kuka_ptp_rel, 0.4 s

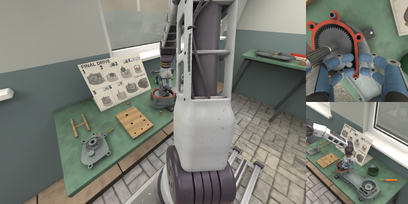R joints 36 25 105 0 52 -11, 729 -310 97, -2 2 -100, 90 -43 -3, 11, tips 18 -14 131, 18 13 130, -18 14 130, -18 -14 130. Torso joints 328. Base. Head -39 40. Camera 303 136 490, 59 -48 -64, -63 -77 0

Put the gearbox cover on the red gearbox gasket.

PTP_REL {A1 0.01, A2 -1.17, A3 -0.82, A4 0.00, A5 1.96, A6 0.00}
GRIP(14.2)
SET_thumb({thumb_x 0.0, thumb_y -1.3, thumb_z 0.1})
